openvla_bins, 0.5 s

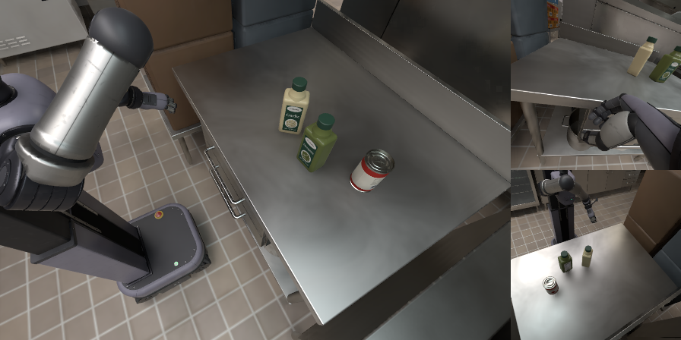R -308 -223 788, -4 0 100, 100 0 4, 20, tips 12 23 105, 17 55 105, 4 56 105, -10 56 102. Camera 1495, 2 -52 -85

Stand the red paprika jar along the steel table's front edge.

128 129 129 128 128 128 62 128 128 128 128 128 128 128 128 128 128 128 128
